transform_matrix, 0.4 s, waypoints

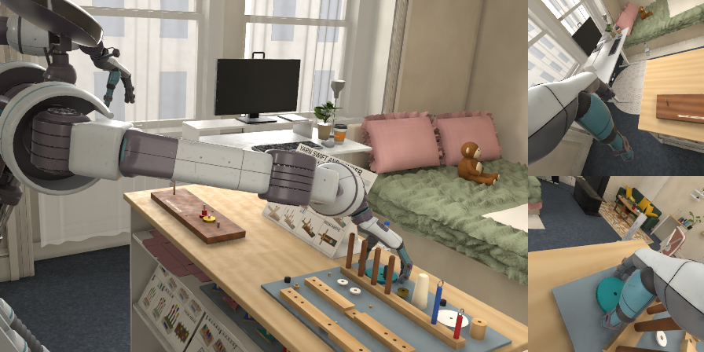R 915 -359 29, 1 0 -100, 54 -84 1, 97, tips 21 -1 153, 33 116 155, 9 117 155. L 453 576 383, 0 0 -100, -82 -57 0, 119, tips 21 14 152, 30 -130 154, 6 -130 154. Base. Camera -233 -1396 755, 54 79 -29, 84 -54 7
right matrix: 0.840 0.543 0.011 0.915 0.543 -0.840 -0.003 -0.359 0.008 0.009 -1.000 0.029; gripper: 0.097; thumb: 0.021 -0.001 0.153; index: 0.033 0.116 0.155; middle: 0.009 0.117 0.155
left matrix: 0.569 -0.823 0.000 0.453 -0.823 -0.569 -0.002 0.576 0.002 0.001 -1.000 0.383; gripper: 0.119; thumb: 0.021 0.014 0.152; index: 0.030 -0.130 0.154; middle: 0.006 -0.130 0.154
base: 0.000 0.000 0.000

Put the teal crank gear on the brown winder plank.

right matrix: 0.835 0.551 0.002 0.915 0.551 -0.835 0.002 -0.358 0.003 -0.001 -1.000 0.028; gripper: 0.086; thumb: 0.021 0.006 0.153; index: 0.034 0.111 0.155; middle: 0.009 0.112 0.155
left matrix: 0.570 -0.822 -0.003 0.453 -0.822 -0.570 -0.002 0.576 0.000 0.003 -1.000 0.382
